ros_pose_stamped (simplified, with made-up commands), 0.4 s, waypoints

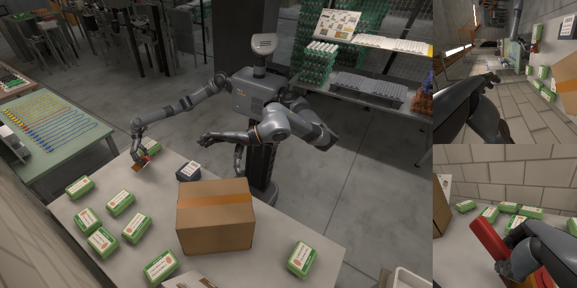R 630 -416 159, -8 60 -80, 99 13 0, 16, tips 19 31 123, 25 65 125, 6 62 125, -14 60 119. L 678 214 596, 77 -16 -62, 14 99 -8, 96, tips 17 37 106, 32 -130 107, 6 -131 108, -21 -131 104. Base. Camera 1074 545 1154, -56 -47 -68, -62 78 -4
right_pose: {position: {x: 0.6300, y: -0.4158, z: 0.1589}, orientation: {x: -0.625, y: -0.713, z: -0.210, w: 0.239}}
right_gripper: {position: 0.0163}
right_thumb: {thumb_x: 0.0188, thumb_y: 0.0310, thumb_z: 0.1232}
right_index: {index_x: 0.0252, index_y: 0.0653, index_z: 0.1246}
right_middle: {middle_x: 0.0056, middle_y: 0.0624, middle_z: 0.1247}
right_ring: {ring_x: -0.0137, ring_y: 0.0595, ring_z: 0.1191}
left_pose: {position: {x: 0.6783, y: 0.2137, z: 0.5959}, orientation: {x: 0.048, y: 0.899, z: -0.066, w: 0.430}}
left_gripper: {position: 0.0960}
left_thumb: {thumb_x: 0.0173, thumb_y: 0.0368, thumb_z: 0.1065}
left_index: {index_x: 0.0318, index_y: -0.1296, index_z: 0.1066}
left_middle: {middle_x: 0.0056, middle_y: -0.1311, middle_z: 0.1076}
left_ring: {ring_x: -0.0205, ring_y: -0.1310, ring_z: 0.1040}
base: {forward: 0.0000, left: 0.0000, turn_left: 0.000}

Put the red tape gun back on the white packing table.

right_pose: {position: {x: 0.6300, y: -0.4153, z: 0.1208}, orientation: {x: -0.608, y: -0.767, z: -0.132, w: 0.159}}
right_gripper: {position: 0.0012}
right_thumb: {thumb_x: 0.0188, thumb_y: 0.0555, thumb_z: 0.1138}
right_index: {index_x: 0.0242, index_y: 0.0471, index_z: 0.1186}
right_middle: {middle_x: 0.0056, middle_y: 0.0549, middle_z: 0.1210}
right_ring: {ring_x: -0.0137, ring_y: 0.0577, ring_z: 0.1191}
left_pose: {position: {x: 0.6781, y: 0.2134, z: 0.5961}, orientation: {x: 0.048, y: 0.899, z: -0.065, w: 0.430}}
left_thumb: {thumb_x: 0.0177, thumb_y: 0.0371, thumb_z: 0.1057}
left_index: {index_x: 0.0317, index_y: -0.1299, index_z: 0.1069}
left_middle: {middle_x: 0.0056, middle_y: -0.1307, middle_z: 0.1078}
left_ring: {ring_x: -0.0203, ring_y: -0.1312, ring_z: 0.1039}
